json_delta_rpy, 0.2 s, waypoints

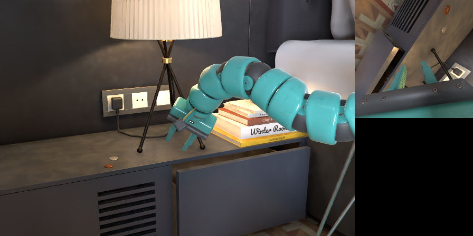R 656 145 53, 61 14 -78, 46 74 49, 39. Camera -265 567 380, 88 -40 -25, -42 -91 -1

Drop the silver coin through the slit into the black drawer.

{"arm": {"position": {"x": 14.3, "y": 26.9, "z": 6.0}, "rotation": {"roll": 19.3, "pitch": 6.5, "yaw": -15.6}}}
